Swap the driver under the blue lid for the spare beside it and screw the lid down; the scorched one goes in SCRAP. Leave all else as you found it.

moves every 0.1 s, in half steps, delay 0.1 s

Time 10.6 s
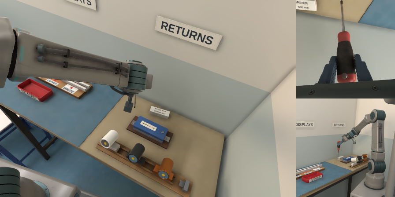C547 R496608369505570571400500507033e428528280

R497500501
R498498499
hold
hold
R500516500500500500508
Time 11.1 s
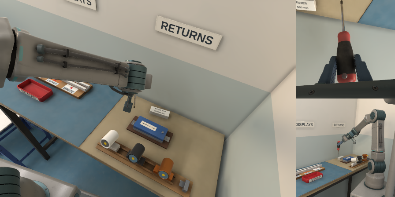C547 R495608369505570571400500507033e428528280

R500530500
R500534500
R500526500
R500516500
R500512500497500501500
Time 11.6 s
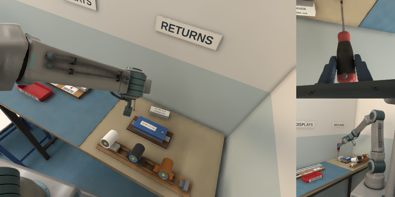C547 R495614369505570571400500507033e431529282

R498508499483500503500
R497508496465500503500
R499510497455500505500
R499510497454500504500
R499510497454502504500
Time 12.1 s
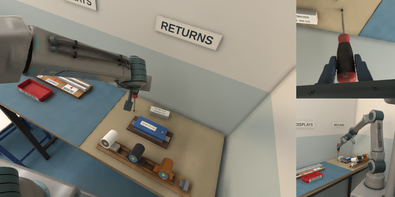C547 R495615369503584554400500506033e432530285

R500510496452502503500
R500508496452502503500
R500508496452500503500
R498508495451500505500
R498508495455502505500
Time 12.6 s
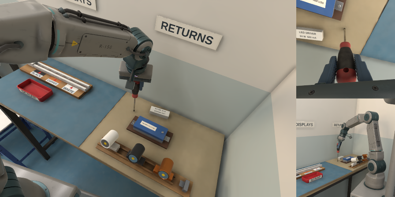C547 R495615368502598518400501506032e438533296

R499508497470502503500
hold
hold
R499508497496500503500
hold
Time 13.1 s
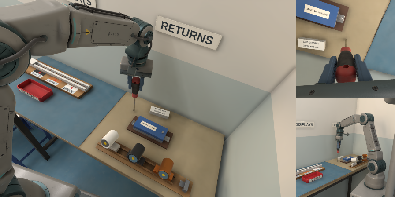C547 R495615368501600501400501507032e440535301

hold
R499472497499500502490
R500436496499506502500
R510418485499534502500
R522432473499568502500
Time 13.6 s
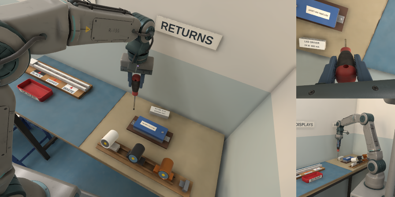C547 R495607367500600500401500510032e439535300

R533460463500594500500
R536482457500606500500
R537494456500612500500
R539496456502614501500
R539496456502614501500
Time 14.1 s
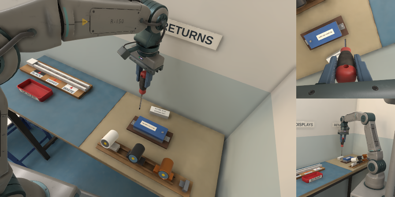C547 R503600358500600500436500577032e438534299

R538496454500612500500e508500493
R537496456499612502500
R539496456500614500500
R538496458502614501500
R536496457500612500500
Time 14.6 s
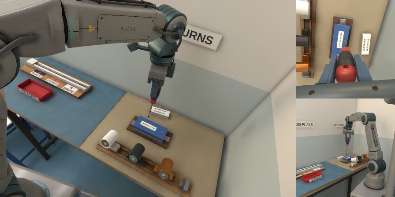C547 R514599346500600500539500592032e440534298

R536496457500606500500
R532496462500596500500
R525508472502574501500
R516518481500550500500
R509518491500526500500
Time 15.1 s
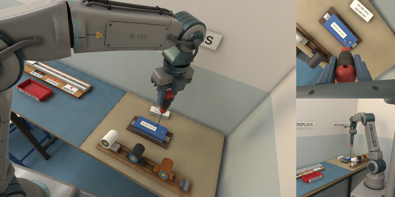C547 R521599338500600500592500539032e442535298

R502506496
hold
hold
R516502494
R532504489
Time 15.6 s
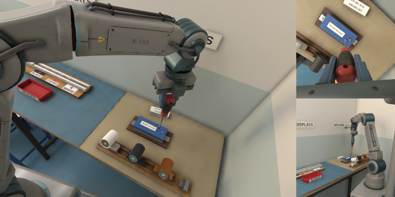C547 R522601336500600500596500528032e443536299

R529510492
R509514500
R498514504
R499512502
R501514498
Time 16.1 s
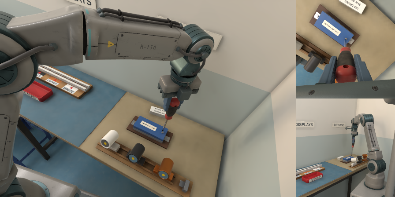C547 R526604335500600500596500528032e445537300

R498512499
hold
R499506502
hold
hold
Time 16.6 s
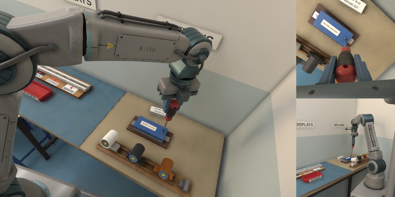C547 R526605335501600500596499528032e445537300

R499506502499452502500
R501506503500402500500
R502506501500376500500
R502506501500374500500
R501506503497372501500
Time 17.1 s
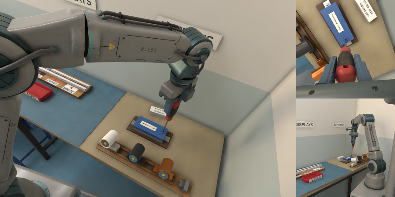C547 R527605335501600500560499580032e447537298

R499506502498372499500
R499504502498372499500
R499504502500372500500
R501504503497372501500
R499504502498374499500
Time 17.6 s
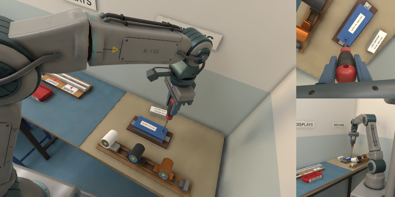C547 R527605335501600500464500593032e448537295

R497504501498374499500
R497504501498372499500
R500504500498372499500
R500504500498374499500
R498504499498374499500
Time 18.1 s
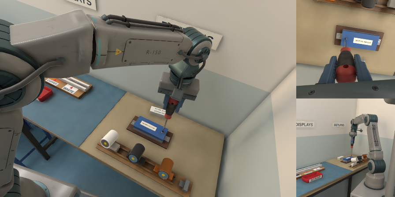C547 R526605336500600500400500510032e450536292

R498504499498372499500
R498504499498372499500
R498504499500374500500e512502479
R498504499500374500500
R499504497500372500500
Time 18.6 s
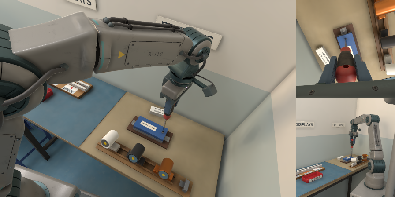C547 R526605336500600500456500410032e453537287

R500504500498372499500
R500502500500380500500
R501492498500422500500
R500482500502476501500
R497478501500542500500
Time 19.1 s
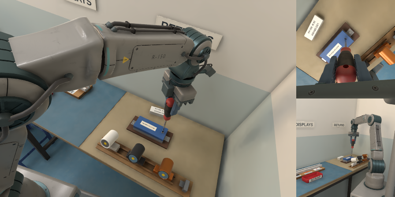C547 R526604335500600500543500410032e454537285

R497484501500590500500
R499490502500616500500
R501490503502622501500
R501494503502622501500
R501498503499622502500
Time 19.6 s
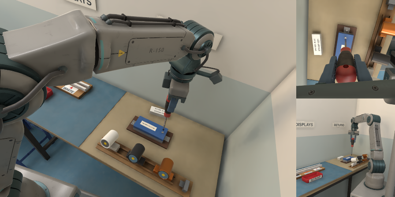C547 R526601336500600500461500408032e452536288

R501500503499622502500
R503500504502622501500
R502500501502622501500
R502498501502622501500
R504500500499622502500
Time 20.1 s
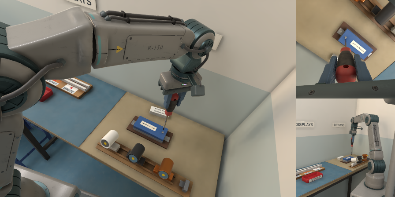C547 R526601336500600500400500490032e450536292

R504500500499622502500
R504500497502622501500
R504500497502622501500
R502498496502622501500
R504500497499622502500
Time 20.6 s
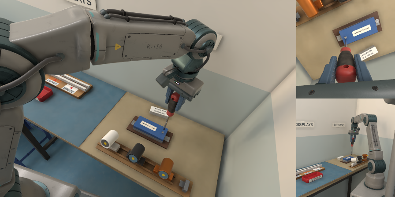C547 R527601336500600500444500583032e449537295

R501500494499622502500
R501500494502622501500
R498498495502622501500
R498498495502622501500
R495500496500622500500
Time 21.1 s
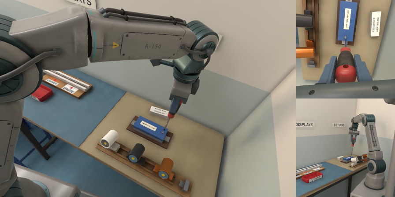C547 R527601335500600500546500589032e447537298

R495500496500614500500
R496498498500574500500
hold
hold
R500500500500500500500
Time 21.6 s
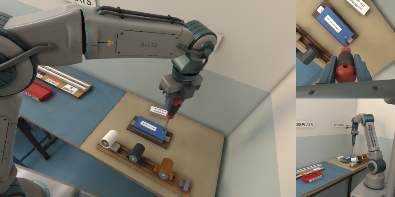C547 R527601334500600500590500543032e446537299

hold
hold
R496508503
R495514506
R495518506
R498514504
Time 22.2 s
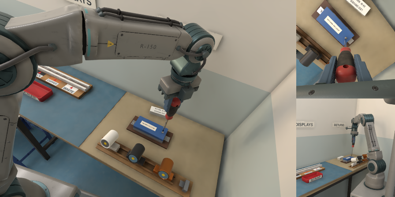C547 R526603335500600500591500543032e445537300

R500514500
R500512500500494500500
R500508500500454500500
R500504500499408502500
R502504501499382502500e516500481
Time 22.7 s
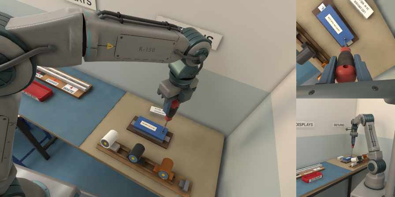C547 R526605335501600500574499568032e446537299

R502504501499378502500
R499504502497378501500
R499504502497376501500
R499504502497376501500
R500504500499376502500
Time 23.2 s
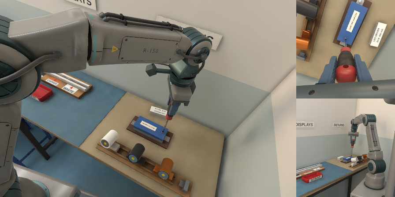C547 R527605336501600500476500597032e448537295

R500504500499376502500
R497504501498376499500
R497504501498376499500
R497504501498376499500
R500504500497378501500
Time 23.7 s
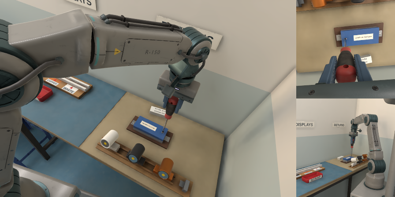C547 R526605336501600500403501525032e450536292

R498504499497378501500
R498504499500376500500
R498504499500376500500
R498504499498376499500
R498504499498376499500
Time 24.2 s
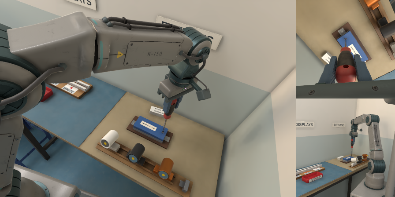C547 R526605336500600500432500427032e451536289

R499504497500376500500
R499504497499376502500
R501504498498376499500
R499502497500386500500e513502482
R501492498499424502500
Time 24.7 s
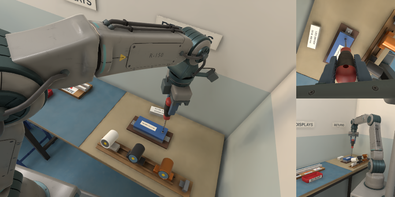C547 R526605335501600500530500405032e453537285

R500482500499476502500
R497478501500542500500
R497484501502592501500
R499490502502616501500
R501492503500620500500
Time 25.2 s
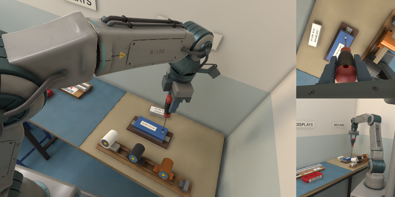C547 R525602335500600500503500400032e453536286

R501494503500622500500
R501496503502622501500
R502500501501622503500
R501500503501622503500
R504500502499622502500
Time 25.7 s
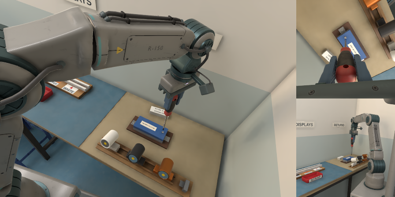C547 R526601336500600500409500459032e451536290

R504498502500622500500
R504500500500622500500
R503500499502622501500
R504500497502622501500
R504498497502622501500
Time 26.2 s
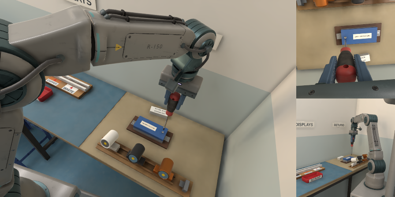C547 R527601336500600500421500561032e450537293

R504498497501622503500
R502500496501622503500
R501500494499622502500
R498500495500622500500
R500500496500622500500
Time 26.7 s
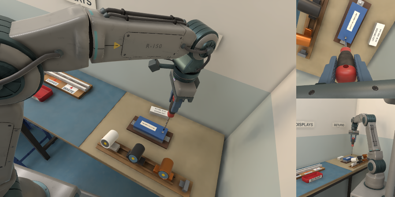C547 R527601335500600500516500599032e448537297

R498500495502622501500
R498498495502622501500
R495498496502614501500
R496500498500574500500
R498500499500530500500
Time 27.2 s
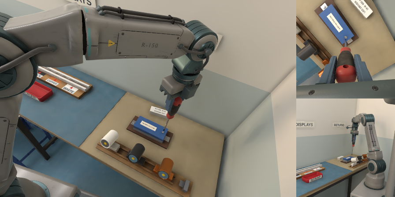C547 R527601334500600500590500544032e446537299

R501500498500506500500
hold
R499502502
R497508505
R497514507
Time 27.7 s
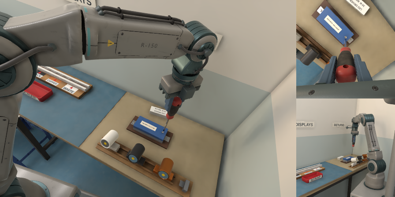C547 R527601334500600500591500542032e446537299

R499516506
R500514504
R500514500
R498512499500492500500
R500508500500452500500e508500488
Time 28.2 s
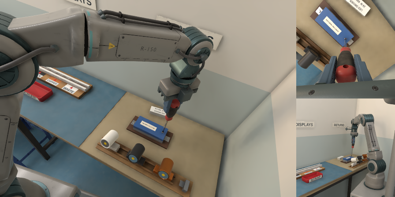C547 R526605335501600500590499544032e446537300

R501504503499408502500
R502504501499384502500
R500504500500378500500
R499504502500376500500
R501504503497376501500
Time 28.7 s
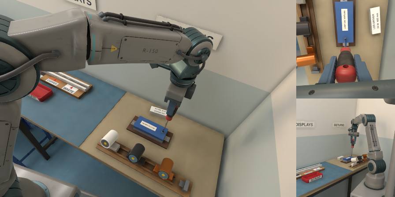C547 R527605335501600500519499598032e448537296

R501504503497376501500
R500504500500376500500
R498504499500376500500
R499504502498376499500
R499504502498376499500
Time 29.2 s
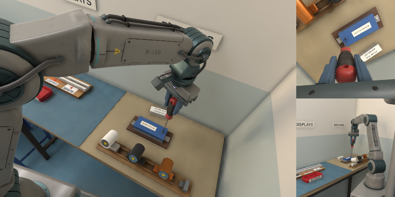C547 R527605336500600500429500571032e449537294

R500504500498376499500
R498504499500376500500
R498504499498376499500
R498504499498376499500
R498504499498378499500
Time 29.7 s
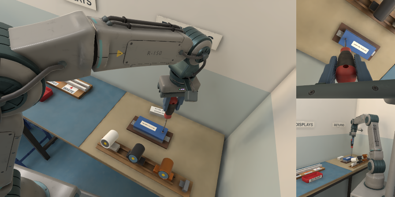C547 R526605336500600500404500471032e451537291

R498504499500378500500
R500504500500376500500
R500504500500376500500e514502480
R501504498500376500500
R499504497500376500500
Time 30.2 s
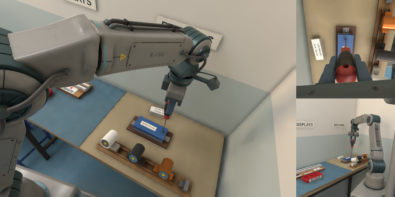C547 R526605336500600500479500402032e453537287

R499502497500384500500
R500492500500424500500
R500482500500476500500
R500478500502542501500
R497484501502590501500
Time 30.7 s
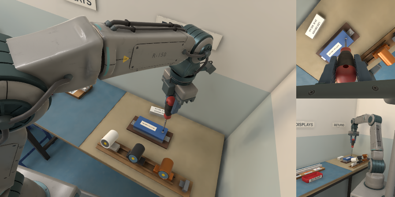C547 R526602335500600500532500405032e454537285

R499490502499616502500
R501492503499622502500
R501494503500622500500
R501498503502622501500
R501498503502622501500
